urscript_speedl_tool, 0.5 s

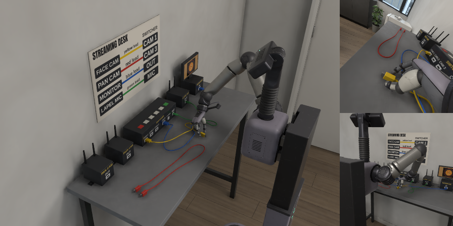R 173 1148 1514, 24 93 -29, -77 0 -64, 11, tips 17 21 105, 18 57 107, 4 34 54, -8 32 49. Base. Camera 1164, 0 56 83, 100 0 0

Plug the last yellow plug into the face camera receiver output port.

speedl(in_tool([0.006, -0.009, -0.041, -0.22, 0.00, -0.09]), a=5)
rq_move(221)
set_thumb([0.000, 0.000, 0.000])
set_index([0.000, -0.001, -0.003])
set_middle([0.000, 0.000, 0.000])
set_ring([0.000, 0.000, 0.000])
set_base([0.000, 0.000, 0.000])
